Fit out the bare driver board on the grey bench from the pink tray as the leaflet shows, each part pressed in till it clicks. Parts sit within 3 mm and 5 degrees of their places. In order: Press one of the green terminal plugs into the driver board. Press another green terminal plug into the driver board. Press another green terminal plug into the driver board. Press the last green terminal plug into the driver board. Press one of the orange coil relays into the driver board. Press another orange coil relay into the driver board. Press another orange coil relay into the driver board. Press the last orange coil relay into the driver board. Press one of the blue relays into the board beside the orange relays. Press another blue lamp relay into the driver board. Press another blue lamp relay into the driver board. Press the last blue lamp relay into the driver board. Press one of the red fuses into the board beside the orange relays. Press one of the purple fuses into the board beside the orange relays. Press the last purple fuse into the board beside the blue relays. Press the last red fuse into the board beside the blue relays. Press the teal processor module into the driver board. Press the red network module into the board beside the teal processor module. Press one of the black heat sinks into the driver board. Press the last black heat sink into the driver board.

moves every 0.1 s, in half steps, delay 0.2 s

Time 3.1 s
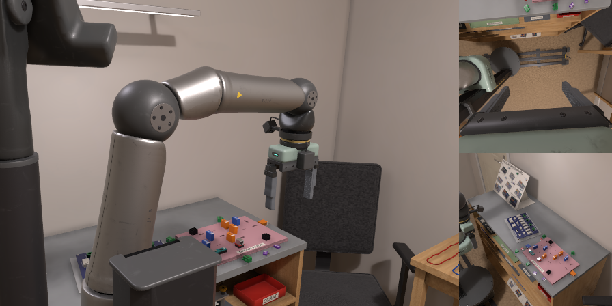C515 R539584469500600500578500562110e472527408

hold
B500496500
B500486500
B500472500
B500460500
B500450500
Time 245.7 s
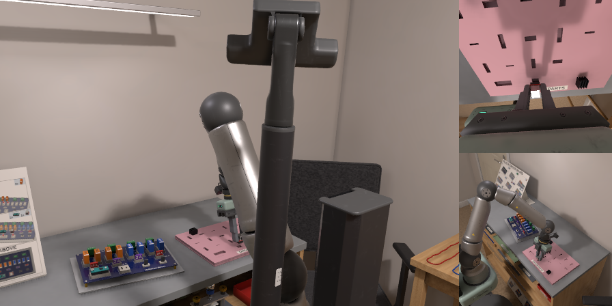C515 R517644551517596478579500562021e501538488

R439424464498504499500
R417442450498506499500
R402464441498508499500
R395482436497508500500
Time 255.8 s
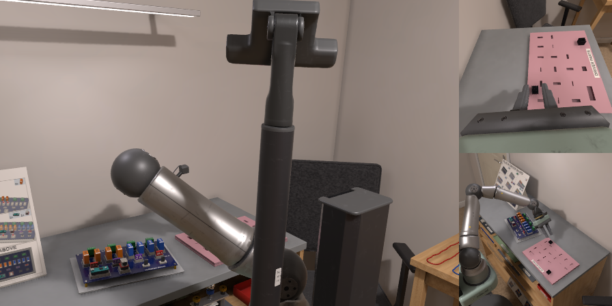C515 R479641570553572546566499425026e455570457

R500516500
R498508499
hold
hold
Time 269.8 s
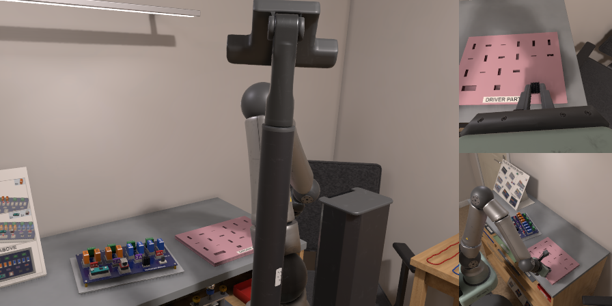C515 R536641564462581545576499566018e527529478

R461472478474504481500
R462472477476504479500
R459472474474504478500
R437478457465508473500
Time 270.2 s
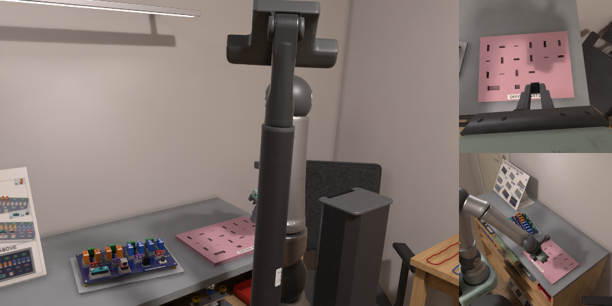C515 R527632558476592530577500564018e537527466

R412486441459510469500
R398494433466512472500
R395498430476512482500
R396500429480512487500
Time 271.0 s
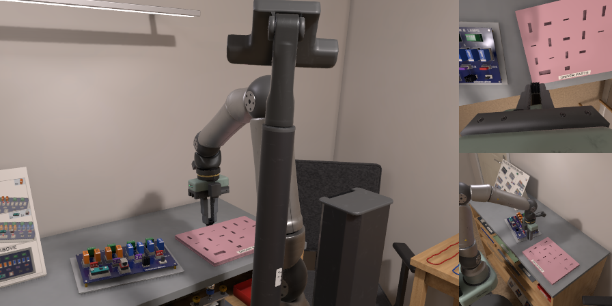C515 R488627533511599487585498552018e513530470

R407504440425512463500
R431512455443508472500
R458526473466506485500
R481544486484504495500
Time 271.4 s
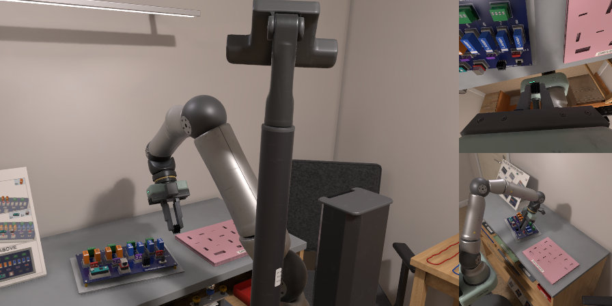C515 R466628519533573440589498546018e482547483

R492560497
R498550499
R500532500
R502516501
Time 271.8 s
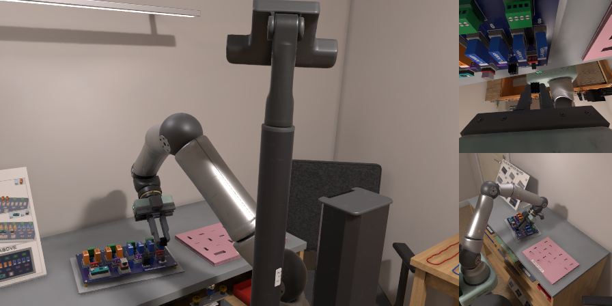C515 R462638516535565432589499545018e476554487

R502506501
R500502500
R500502500e492506497
hold
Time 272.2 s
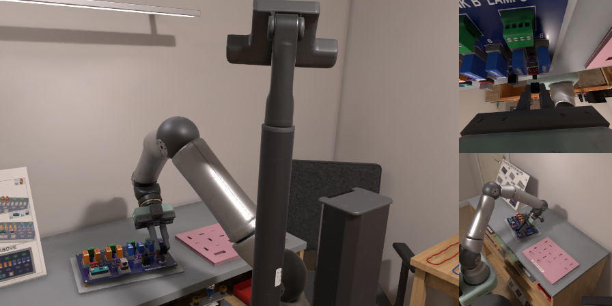C515 R463641517535565432589499545018e475554487

hold
R500500500
hold
hold
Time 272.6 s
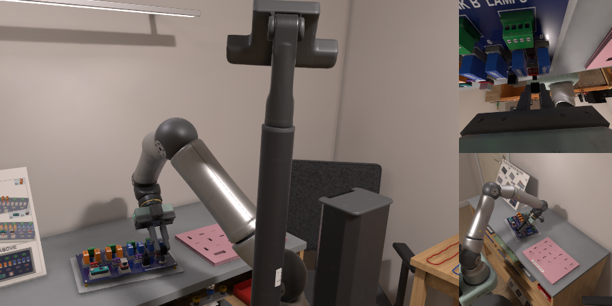C515 R462642517535565432589499545018e474555487

R500504500497500500500
R500508500
R499510502
R500508500
R501506498
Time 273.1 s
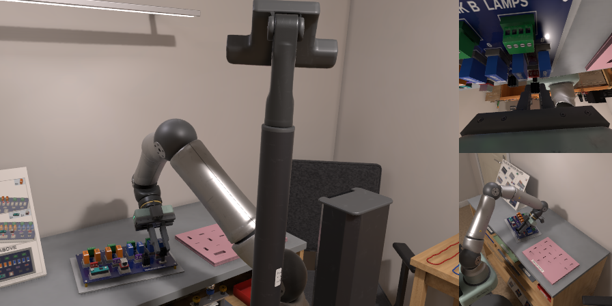C515 R462643517535564432589500545018e474556488

R501506498
R502508497
R502508497
hold
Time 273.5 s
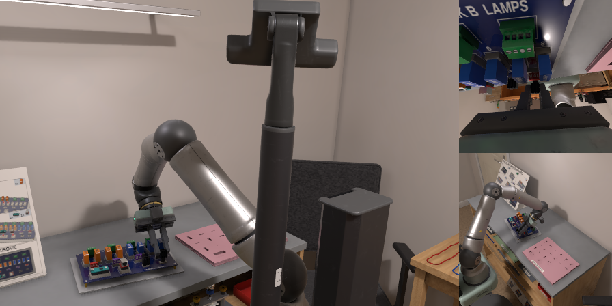C515 R463644517534564432589500545018e473556488

hold
R501506496
R501512496
R502516494
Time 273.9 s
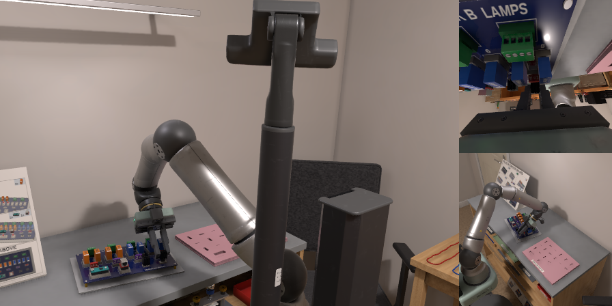C515 R463645517534565432589500545018e473557488

R504516495
R504516495
R504516495
hold
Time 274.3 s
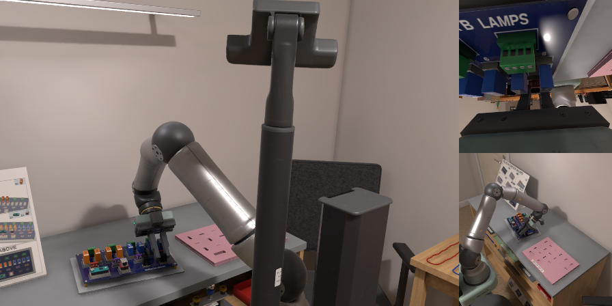C515 R463647517534564432589500545018e472558489

hold
R501510498
R500502500
R499498502502500501500
R499496502
R499494502
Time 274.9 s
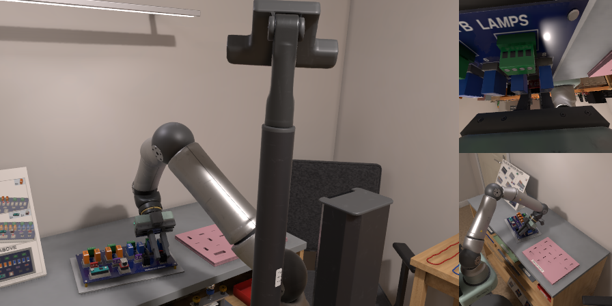C515 R463647517535564431589500545018e472558489

hold
hold
hold
R499494502
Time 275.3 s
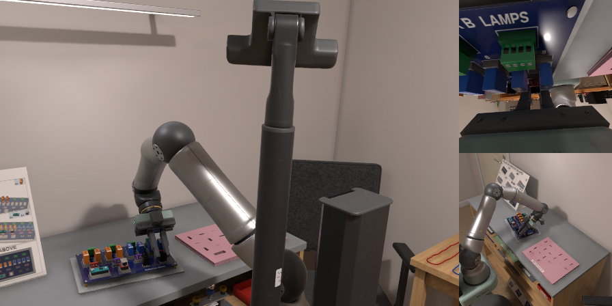C515 R462647517534564431589500545018e473558489

R499488502
R500482500
R500480500
R500482500
R500484500
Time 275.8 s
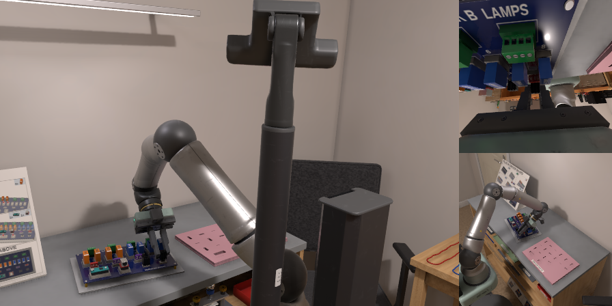C515 R462644517534564431589500545018e474556488

hold
hold
hold
hold
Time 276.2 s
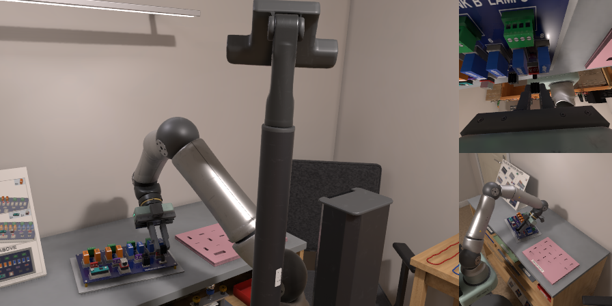C515 R462641517534564431589500545018e475555488

R499486504502496501500
R496470512508492503500
R494466525519480512500
R488470539528468519500
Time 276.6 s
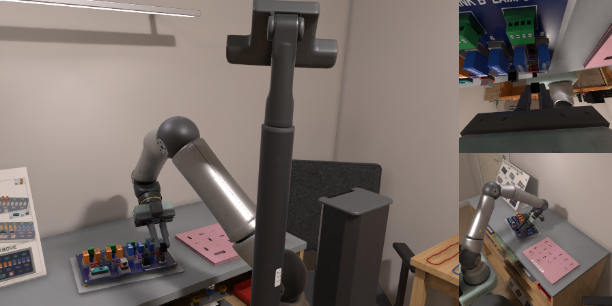C515 R462638518536566434588500547018e476553487

R485482549535462527500
R483494555539458532500e531464463
R482500557536454535500
R482502557533454540500
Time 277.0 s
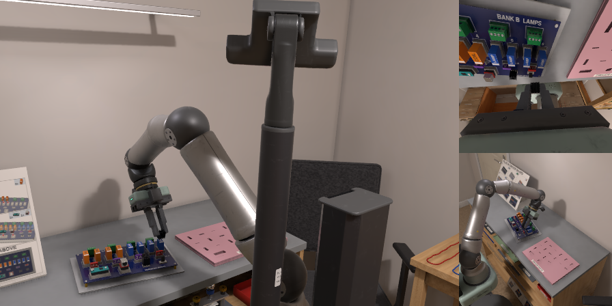C515 R459633528535586464571501570018e483546480

R483500560529454542500
R484498558526454545500
R482500557521456548500
R482500557517456550500
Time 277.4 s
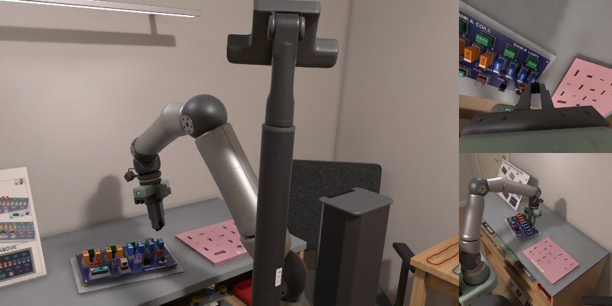C515 R455634541513599494542500591018e494538476

R481502558513454550500
R482500557507454550500
R484502558501456551500
R484504558499456552500
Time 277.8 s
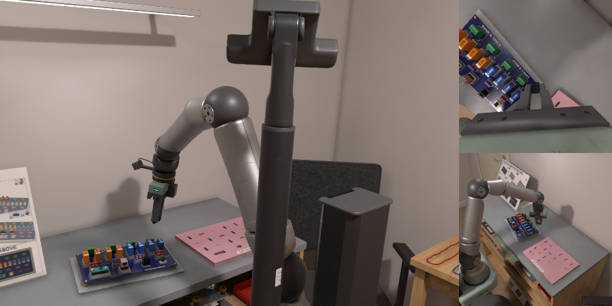C515 R451634554476597501507501600018e504535483

R483522555495458549500
R485542549493464545500e496550598
R491564536493474532500
R496574519496486519500
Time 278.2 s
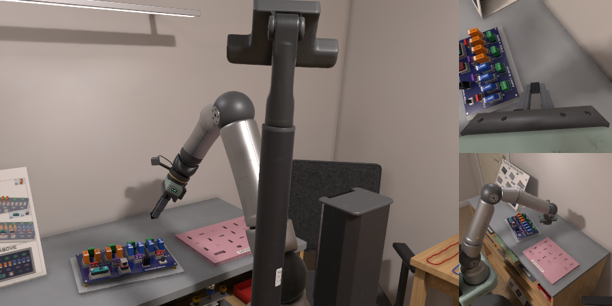C515 R448638566445582486475500597018e506543501

R497560508497494510500
R499538502498498503500
R500526500
R500520500
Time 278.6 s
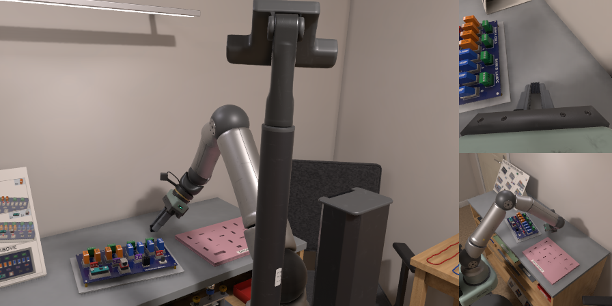C515 R447651568439577480468500595018e504551512

R501514498
R500508500
hold
R500502500
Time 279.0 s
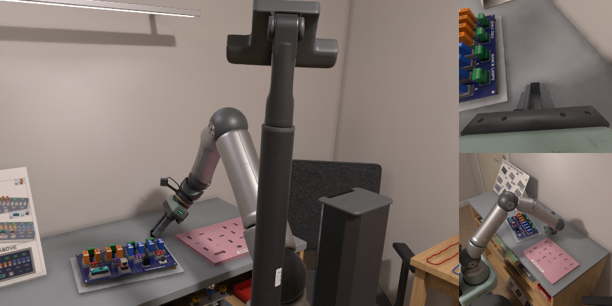C515 R447654568439577479469500595018e504552514

hold
hold
R500502500500500500513
hold
hold
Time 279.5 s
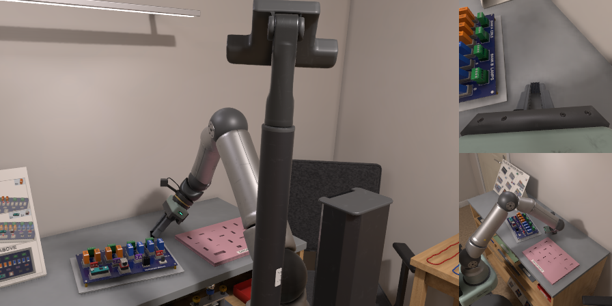C515 R447655568439577480469500595030e504552514

hold
R500490500
R500474500
R500462500500506500500
R500460500500518500500
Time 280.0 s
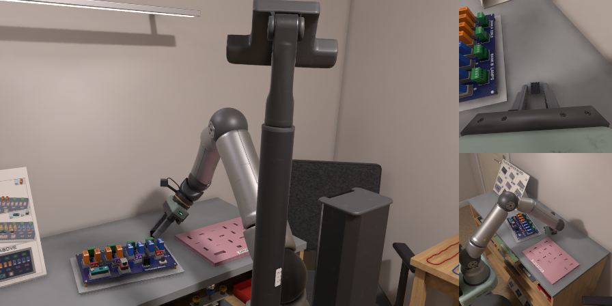C515 R447653568439577480469500595031e504551513

R498468499501532496500
R498486499502548491500
R500498500500560483500
R502500501498564476500
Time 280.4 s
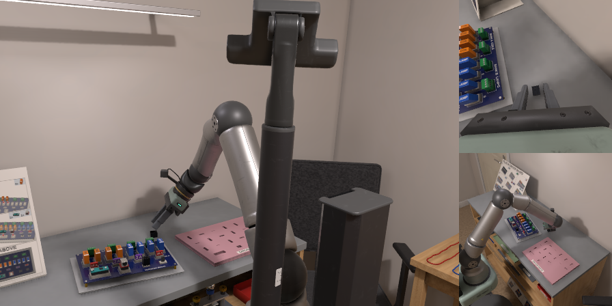C515 R447646568438578492487500599031e506544504

R500500500495564471500e458484436
R500500500490564467500
R498500499487564468500
R500502500483564470500
